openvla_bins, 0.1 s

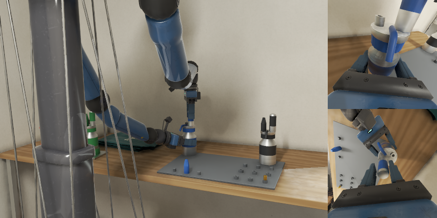R 128 32 1603, 3 99 16, -7 -15 99, 38. L 124 157 1643, 85 16 50, 48 13 -87, 71. Base. Camera 1338, -3 -99 -16

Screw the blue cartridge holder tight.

128 128 128 128 128 128 43 128 128 128 128 128 128 162 128 128 128
